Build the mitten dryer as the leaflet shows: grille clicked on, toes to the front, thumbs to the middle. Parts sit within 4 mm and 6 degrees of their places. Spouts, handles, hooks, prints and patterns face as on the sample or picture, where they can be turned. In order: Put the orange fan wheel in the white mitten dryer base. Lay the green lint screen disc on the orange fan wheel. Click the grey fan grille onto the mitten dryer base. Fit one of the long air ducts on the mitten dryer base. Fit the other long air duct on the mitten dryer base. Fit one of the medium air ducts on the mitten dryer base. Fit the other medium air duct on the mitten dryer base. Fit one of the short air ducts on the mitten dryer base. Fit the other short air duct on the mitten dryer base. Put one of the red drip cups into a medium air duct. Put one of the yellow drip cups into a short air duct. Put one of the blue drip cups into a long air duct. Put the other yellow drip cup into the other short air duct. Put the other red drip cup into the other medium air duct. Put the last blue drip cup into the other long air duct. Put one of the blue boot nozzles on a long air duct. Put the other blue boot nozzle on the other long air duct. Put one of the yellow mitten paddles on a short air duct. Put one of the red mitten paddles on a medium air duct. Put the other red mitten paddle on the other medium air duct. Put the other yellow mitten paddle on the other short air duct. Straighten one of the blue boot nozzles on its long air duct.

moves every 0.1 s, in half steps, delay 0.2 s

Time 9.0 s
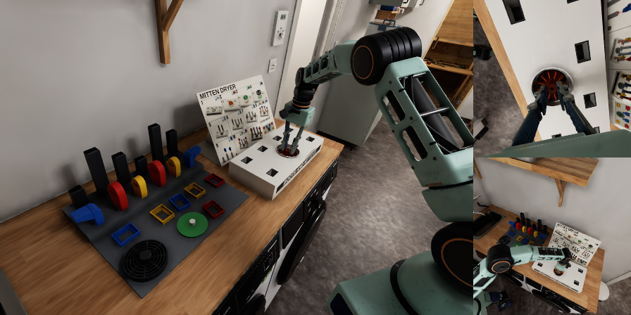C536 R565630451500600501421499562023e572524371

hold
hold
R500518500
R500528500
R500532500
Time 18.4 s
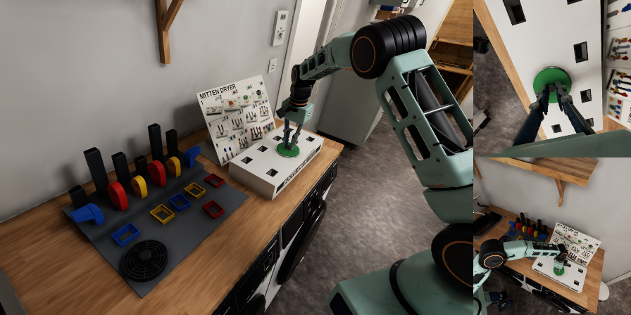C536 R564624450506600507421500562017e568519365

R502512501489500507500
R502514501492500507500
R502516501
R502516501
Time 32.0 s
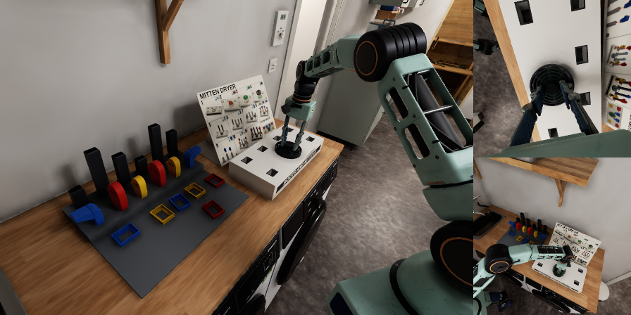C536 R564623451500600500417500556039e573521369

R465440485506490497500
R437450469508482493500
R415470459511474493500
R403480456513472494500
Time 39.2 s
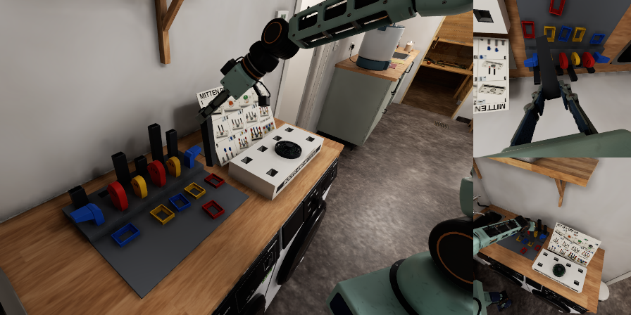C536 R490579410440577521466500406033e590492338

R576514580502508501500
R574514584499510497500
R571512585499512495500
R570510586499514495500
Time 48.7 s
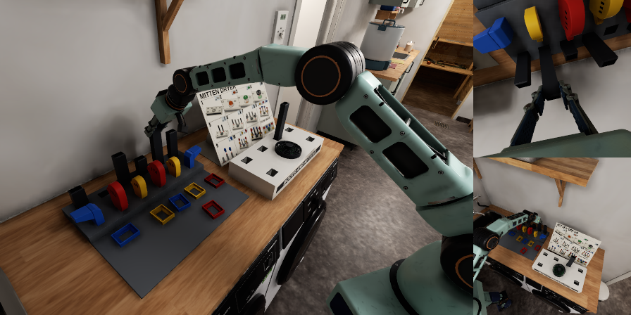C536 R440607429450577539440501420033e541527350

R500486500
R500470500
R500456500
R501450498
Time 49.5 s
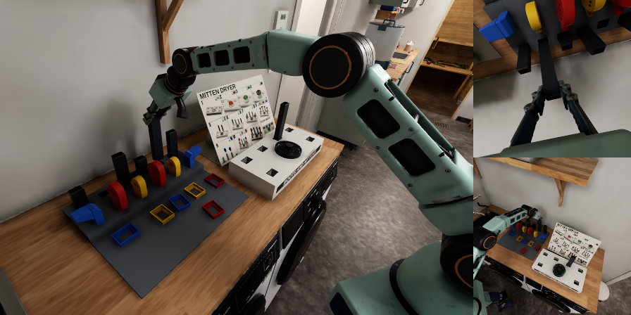C536 R441589429449577539440501420033e544522348

R578444496
R597470496
R604488500
R605496502
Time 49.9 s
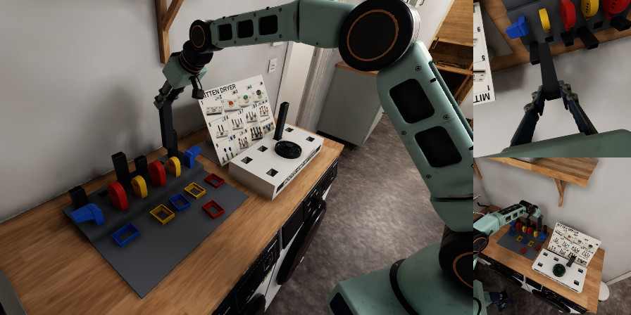C536 R456579428449577539439501420033e557508344

R604498507
R604498511
R605496514
R605496518
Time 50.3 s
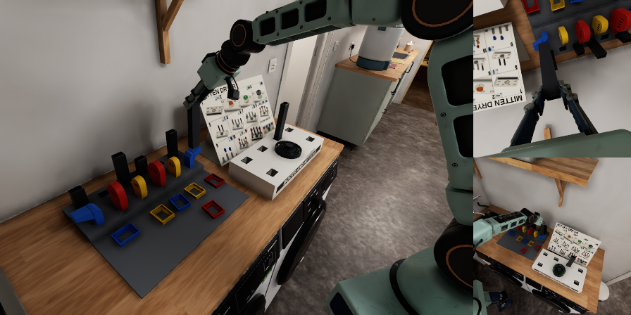C536 R479578429449577539439501420033e573498341

R604498523498502499500
R602498524e548484488
R601496528
R599496532
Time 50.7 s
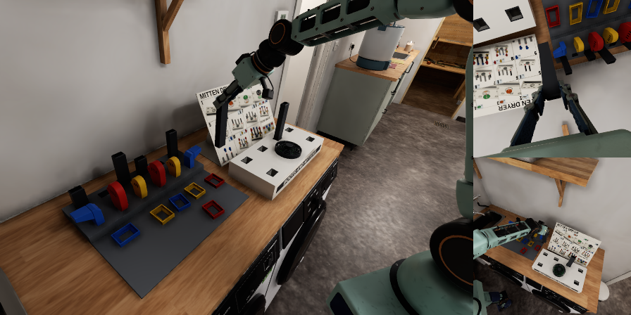C536 R502578433449577539439500421033e586493339

R599498536
R596498541
R593496551500502500500
R584500555
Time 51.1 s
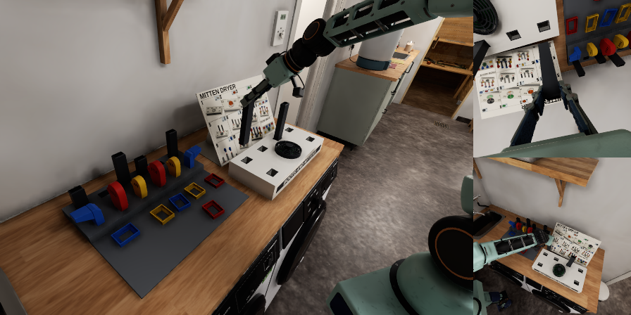C536 R526577442449577539439500421033e595492339

R564520548
R545542537
R523546520
R506538506
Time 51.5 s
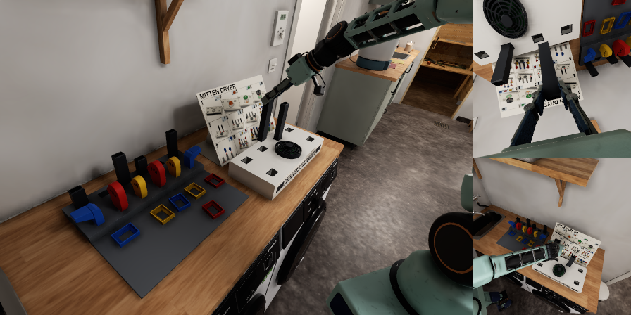C536 R538581451449577539439499421033e601495346

R498520499
hold
hold
hold
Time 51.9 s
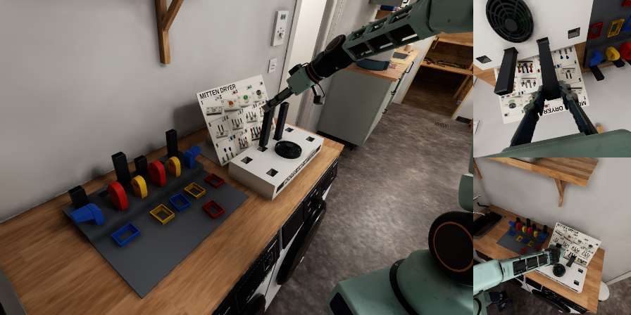C536 R539586451450577539438500421033e602497348

R500508500
R500516500501500498500
R501520498
R501516498
R502516501
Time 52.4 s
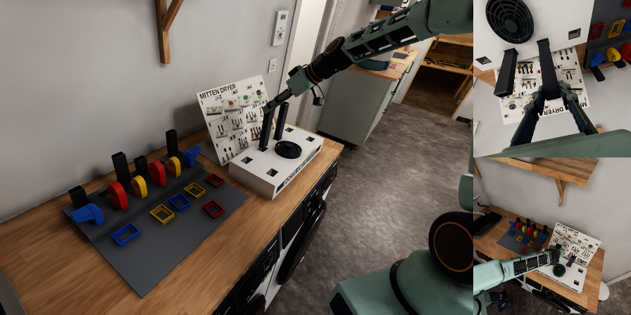C536 R539588451450577540438501421033e602497349

R502518501
R500520500
R501524498
R500522500
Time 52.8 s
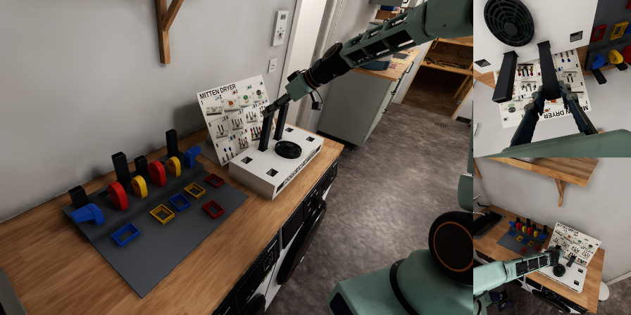C536 R539591451450577540438501421033e602498351

hold
hold
hold
R500522500
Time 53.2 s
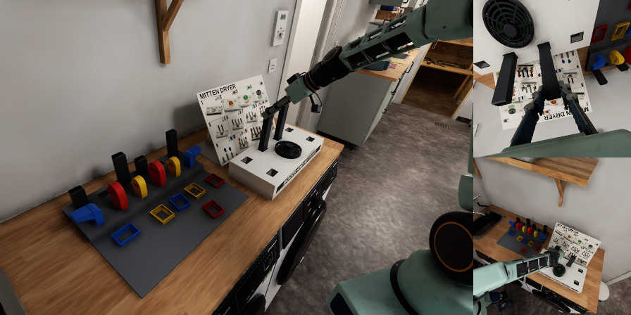C536 R539593451450577540438501421033e602498351

R500532500
R499536502
R499534502
R500526500
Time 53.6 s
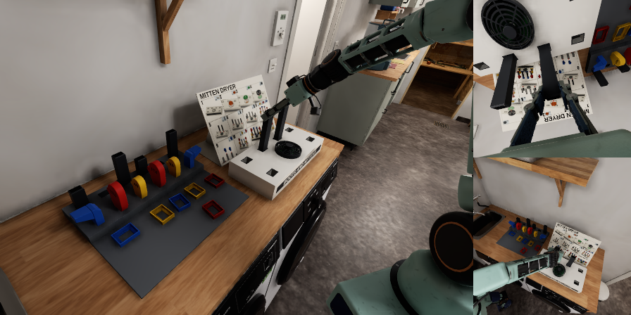C536 R539596451450577540438501421033e603499353

R500522500
R500512500
R500502500498500499512
R500500500
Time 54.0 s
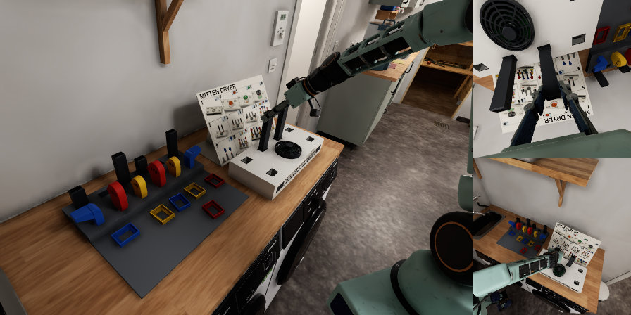C536 R539596451450576540438501421033e603500353

hold
hold
hold
hold
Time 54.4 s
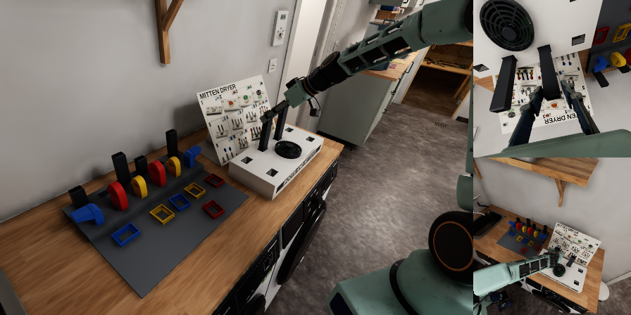C536 R539596451450577539438500421045e603499353

R504486498
R508468493500500500507
R514448487
R510438483
R479446481
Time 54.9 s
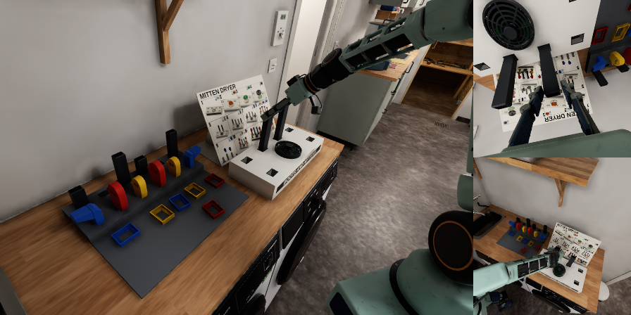C536 R540592450450577540438500421051e603497348

R439464481
R408494484
R397516487
R392526487499498497500
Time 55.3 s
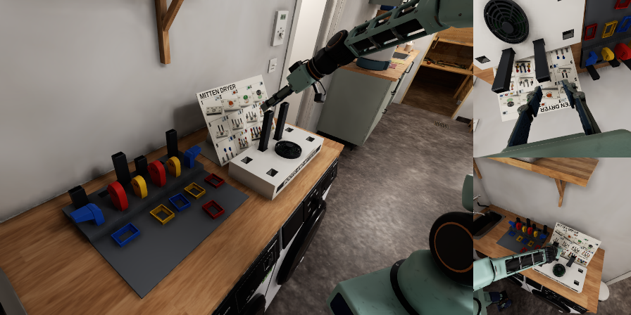C536 R533582446450577540438500421052e598494344

R392526487498498496500
R394526488496500495500
R396526489495500493500
R394526488495500493500
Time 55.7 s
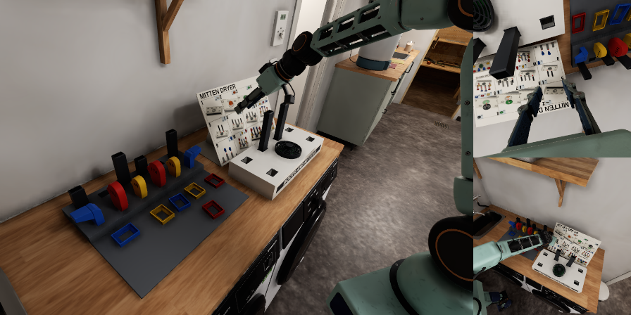C536 R510587444451579538439500421052e584499349

R391526486497500494500
R392526487498500499500
R394524488502498504500
R396524489507498508500
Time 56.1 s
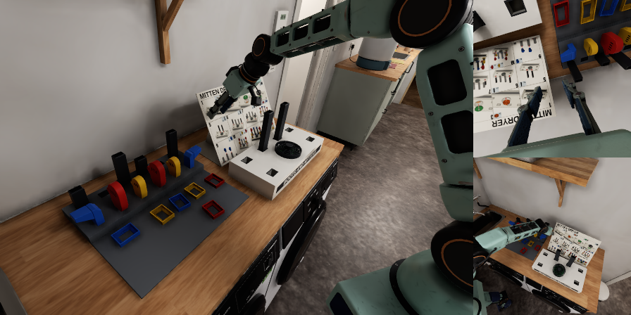C536 R486593442456583535439501421052e567508352

R396526489507500511500
R404534494507500508500
R424542500505500507500
R451542504
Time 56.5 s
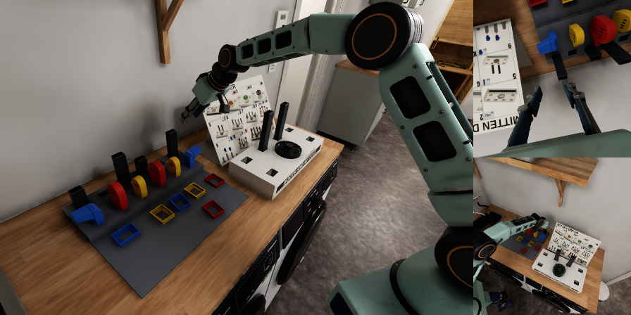C536 R464599439451579537440500420052e554517354

R475532507
R491518504
R499506502502500501500
hold
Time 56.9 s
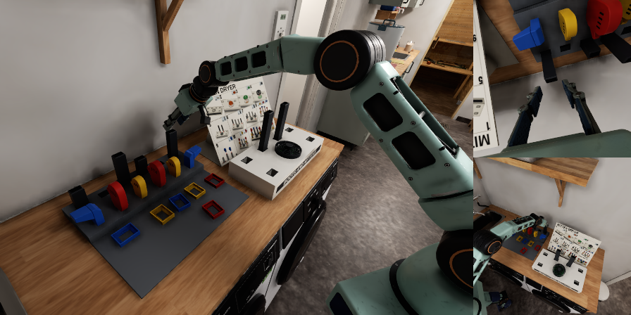C536 R454607440450577538440500420052e549524356

hold
R496512502
R492526507
R488538509
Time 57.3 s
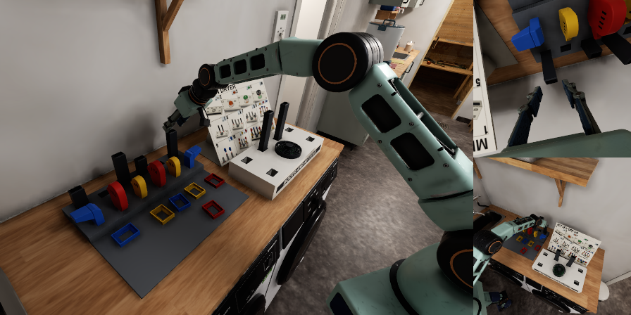C536 R454607440449577539440501420052e549524356

R488542509
R489540507
R490534506500500500460
R493522505500500500460
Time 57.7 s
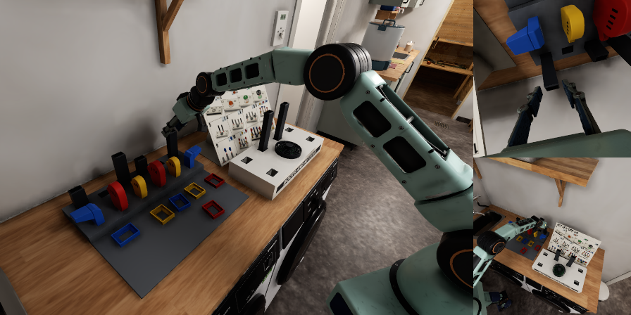C536 R452615442449577539440501420052e546531358

R496514502500500500460
R499504502500500500460
R499502502500500500465
hold
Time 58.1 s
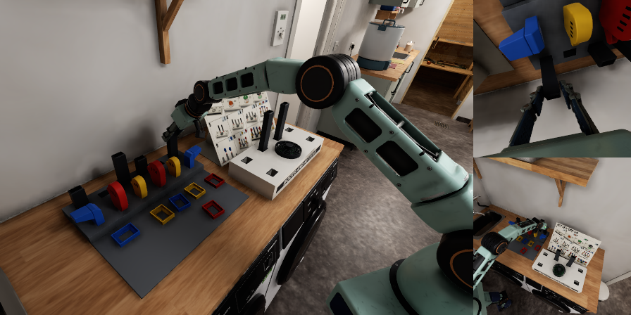C536 R450619443450577539440501420033e545534359

hold
hold
hold
hold
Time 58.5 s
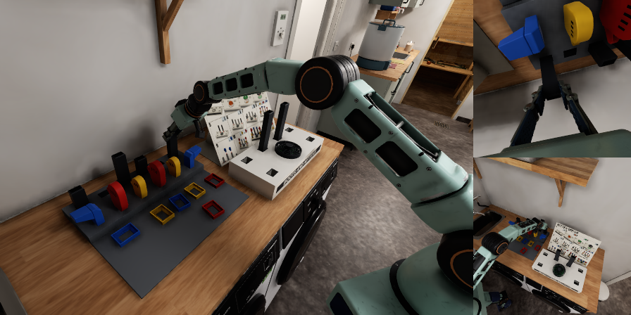C536 R450619443449577539440500420033e545534360

hold
R500486500
R500470500
R500452500
R501444498
R504430500500498500500
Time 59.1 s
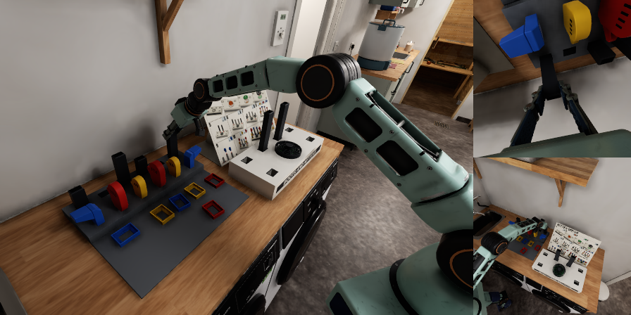C536 R450616443450577539440501420033e545532359

R509414501502496501500
R523400504502494501500
R536398505501490503500
R554406506502482504500
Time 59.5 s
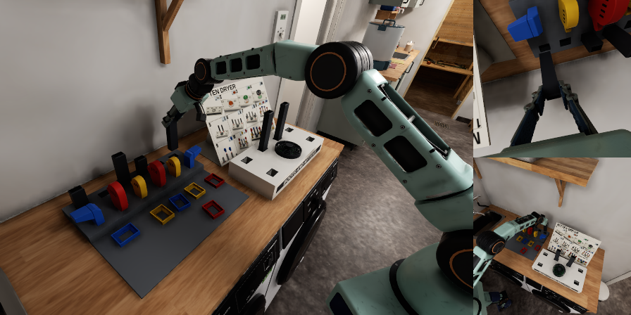C536 R453596443448577538442501419033e550524356

R571416508501478505500e577448510
R586432510501474505500
R597446512503470506500
R603462513502470508500
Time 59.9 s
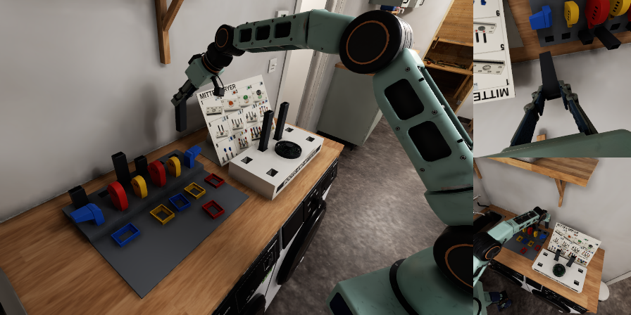C536 R465579444441574532452501412033e566513358

R607472515500470507500
R608480520500472507500
R606486528500478504500
R608494537500486504500
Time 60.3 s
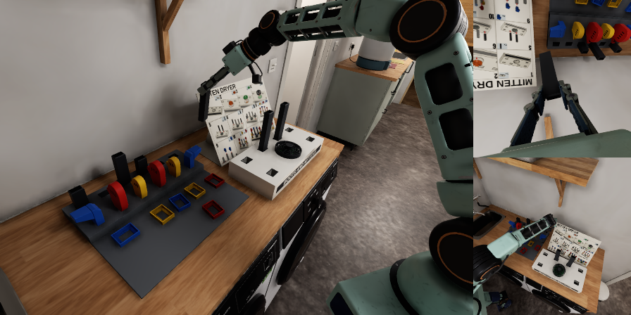C536 R487571447432571520473501404033e587509363

R602500542
R598510549500502500500
R595516559499510497500
R589524567499518495500
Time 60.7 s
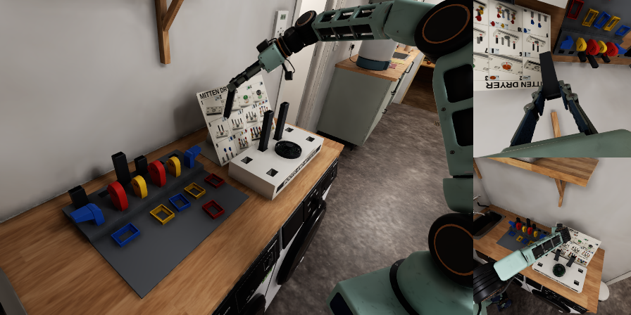C536 R510570455429569514481500402033e599512367

R582530570499526495500
R580534573499530495500
R580534573497532494500
R584532571497530494500
